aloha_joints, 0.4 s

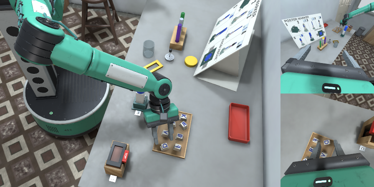R joints -27 117 -8 95 -100 55 103, 497 -720 68, 8 -49 -87, -99 -17 0, 44. L joints 63 36 -26 113 -83 78 -12, 551 96 365, 22 -87 -45, -97 -23 -4, 110. Torso joints 547. Base. Camera 362 -1108 931, 7 56 -83, 99 -11 1
[1.105, 0.630, -0.460, 1.978, -1.453, 1.358, -0.201, 1.00, -0.468, 2.050, -0.132, 1.659, -1.749, 0.964, 1.800, 0.40, 0.547, 0.000, 0.000, 0.000]

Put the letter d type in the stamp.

[1.105, 0.630, -0.460, 1.978, -1.453, 1.358, -0.202, 1.00, -0.478, 2.046, -0.127, 1.658, -1.758, 0.957, 1.807, 0.40, 0.547, 0.000, 0.000, 0.000]
